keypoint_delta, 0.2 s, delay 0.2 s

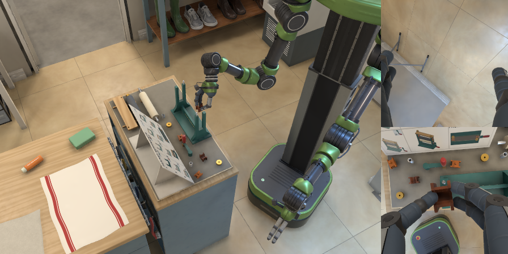R 22 1434 1252, -37 91 -20, -47 0 88, 17, tips 0 -18 145, 12 16 147, -12 17 146. L 351 1591 668, -31 88 -37, 57 48 67, 126, tips 0 75 145, 12 -74 147, -12 -74 147. Base. Camera 2571, -2 79 62, 100 2 0

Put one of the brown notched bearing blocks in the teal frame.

R501534500489498515505498490t500504499i500495498m500496499 L500500500500500500500500500
